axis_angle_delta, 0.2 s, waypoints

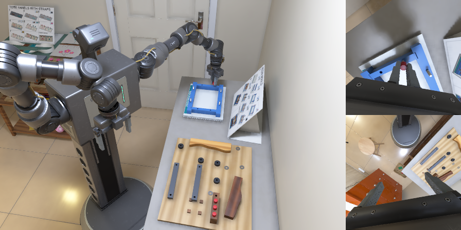R 364 -132 495, 0 0 -100, 0 100 0, 110. L 76 837 82, 0 0 -100, 99 -11 0, 16. Base. Camera 1043 -508 1282, -53 52 -67, 71 70 -1

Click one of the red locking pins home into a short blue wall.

right position: 0.0 0.1 0.0; rotation: -0.99 0.11 -0.01 0.1
left position: 0.0 0.0 -1.4; rotation: -0.69 0.59 -0.43 0.2; gripper: 0.8
base: 0.0 0.0 0.0
